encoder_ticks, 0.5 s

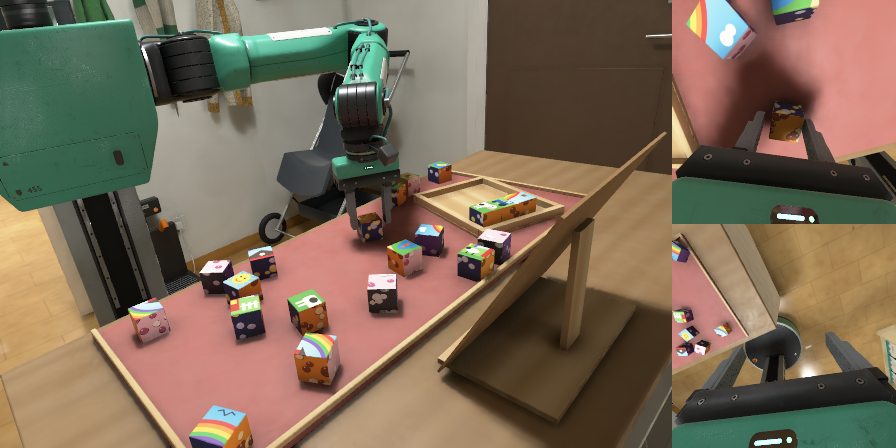R joints 115 45 -89 107 -67 102 -115, 514 -199 331, 0 0 -100, 0 -100 0, 110. L joints 100 89 -113 124 82 -80 21, 406 453 45, 0 1 -100, -27 -96 -1, 52. Torso joints 589. Base. Camera 1077 73 385, -83 38 -41, 46 88 -11
3356,2557,1034,3264,1281,3210,737,110,3183,3056,768,3463,2985,1143,2286,52,589,0,0,2048

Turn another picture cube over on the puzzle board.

3355,2557,1034,3264,1281,3210,736,110,3181,3058,768,3470,2983,1143,2302,35,589,0,0,2048
